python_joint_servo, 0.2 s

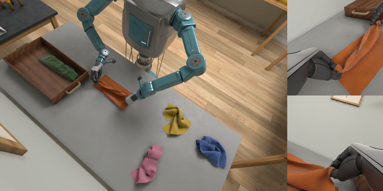R joints 61 29 -104 93 -44 -54 137, 549 -35 854, 57 45 -68, 77 0 64, 0, tips 14 38 125, 21 48 125, 4 46 125. L joints 92 51 -119 92 91 -26 32, 501 220 847, -27 -29 -92, -94 27 19, 0, tips 15 -44 125, 23 -51 126, 5 -47 126. Torso joints 324. Base. Camera 895 493 1792, -44 -20 -87, -59 80 12
right.servo_j([1.057, 0.515, -1.807, 1.616, -0.776, -0.945, 2.387])
right.gripper.move(0.000)
right.move_thumb(0.014, 0.038, 0.125)
right.move_index(0.021, 0.048, 0.125)
right.move_middle(0.004, 0.046, 0.125)
left.servo_j([1.608, 0.887, -2.083, 1.611, 1.581, -0.451, 0.561])
left.gripper.move(0.000)
left.move_thumb(0.015, -0.044, 0.125)
left.move_index(0.023, -0.051, 0.126)
left.move_middle(0.005, -0.047, 0.126)
torso.move(0.324)
base.move(0.000, 0.000, 0.000)

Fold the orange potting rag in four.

right.servo_j([1.014, 0.517, -1.821, 1.625, -0.823, -0.979, 2.401])
right.move_thumb(0.017, 0.054, 0.119)
right.move_index(0.020, 0.038, 0.120)
right.move_middle(0.005, 0.042, 0.123)
left.servo_j([1.595, 0.896, -2.098, 1.634, 1.528, -0.427, 0.605])
left.move_thumb(0.016, -0.060, 0.120)
left.move_index(0.020, -0.039, 0.121)
left.move_middle(0.004, -0.042, 0.123)
